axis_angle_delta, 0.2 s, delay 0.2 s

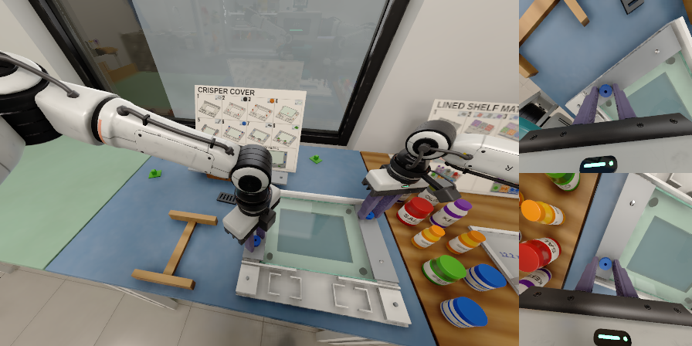R 436 -318 48, 0 0 -100, -12 99 0, 34. L 349 17 46, -1 0 -100, 79 -61 -1, 34. Base. Camera 151 2 494, 71 2 -71, 2 -100 0

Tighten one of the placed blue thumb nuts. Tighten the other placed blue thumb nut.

right position: 0.0 0.0 -0.1; rotation: 0.00 0.00 1.00 49.1
left position: 0.0 0.0 0.0; rotation: 0.01 0.00 1.00 49.3
base: 0.0 0.0 0.0
